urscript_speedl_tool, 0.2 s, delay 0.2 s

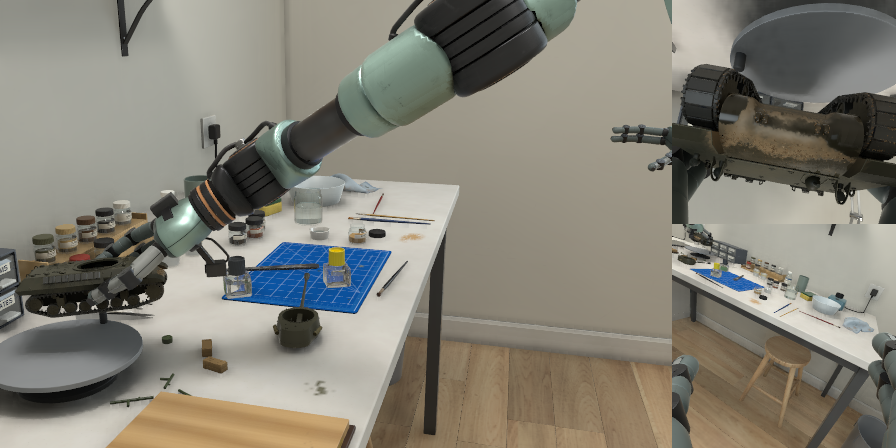R 672 263 1491, -98 15 -15, -20 -33 92, 126, tips 0 -75 146, 12 74 147, -12 74 147. L -284 300 774, -82 55 -12, 18 4 -98, 64, tips 0 41 145, 12 -35 146, -12 -47 147. Camera 1162, 0 28 96, 100 0 0

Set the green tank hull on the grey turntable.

speedl(in_tool([0.000, 0.000, 0.000, 0.00, 0.00, 0.00]), a=5) # right
rq_move(0) # right
set_thumb([0.000, 0.000, 0.000]) # right
set_index([0.000, 0.000, 0.000]) # right
set_middle([0.000, 0.000, 0.000]) # right
speedl(in_tool([0.018, 0.045, 0.075, 0.00, 0.00, 0.00]), a=5) # left
rq_move(155) # left
set_thumb([0.000, 0.000, 0.000]) # left
set_index([0.000, 0.000, 0.000]) # left
set_middle([0.000, 0.000, 0.000]) # left
